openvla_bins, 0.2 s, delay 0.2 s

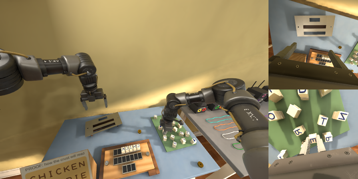R 226 313 675, 0 84 54, -8 54 -84, 22. L -240 109 569, 0 84 54, 98 -10 16, 110. Base. Camera 661, 0 -84 -54

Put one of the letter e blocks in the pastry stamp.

128 122 125 128 128 128 0 128 128 128 128 128 128 255 128 128 128
